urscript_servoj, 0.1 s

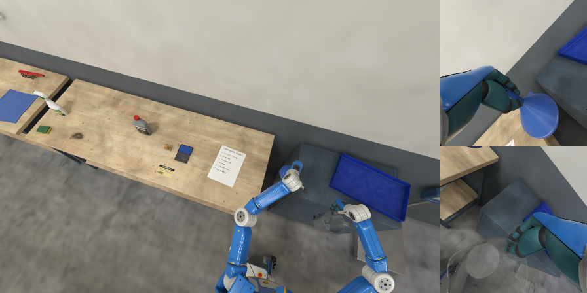R joints 92 62 -56 80 -92 100 -142, 608 -226 265, -33 0 -94, 94 1 -33, 0, tips 15 38 125, 21 52 126, 5 51 126. L joints 94 30 -32 58 47 -85 26, 751 58 361, 23 -4 -97, -96 17 -23, 10, tips 15 -35 124, 21 -60 125, 4 -59 125. Torso joints 566. Base. Camera 238 344 1477, 42 14 -90, 32 -95 0
servoj([1.5997, 1.0816, -0.9758, 1.4035, -1.6002, 1.7528, -2.4733]) # right
rq_move(255) # right
set_thumb([0.015, 0.038, 0.125]) # right
set_index([0.021, 0.052, 0.126]) # right
set_middle([0.005, 0.051, 0.126]) # right
servoj([1.6486, 0.5227, -0.5556, 1.0179, 0.8160, -1.4822, 0.4502]) # left
rq_move(229) # left
set_thumb([0.015, -0.035, 0.124]) # left
set_index([0.021, -0.060, 0.125]) # left
set_middle([0.004, -0.059, 0.125]) # left
set_torso([0.566])
set_base([0.000, 0.000, 0.0000])

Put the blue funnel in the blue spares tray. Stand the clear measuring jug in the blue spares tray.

servoj([1.6042, 1.0749, -0.9780, 1.3979, -1.6009, 1.7572, -2.4721]) # right
set_thumb([0.016, 0.052, 0.120]) # right
set_index([0.021, 0.045, 0.123]) # right
set_middle([0.005, 0.047, 0.123]) # right
servoj([1.6453, 0.5264, -0.5533, 1.0201, 0.8180, -1.4815, 0.4483]) # left
rq_move(255) # left
set_thumb([0.017, -0.047, 0.121]) # left
set_index([0.020, -0.052, 0.123]) # left
set_middle([0.004, -0.056, 0.124]) # left
set_base([-0.002, -0.014, 0.0004])
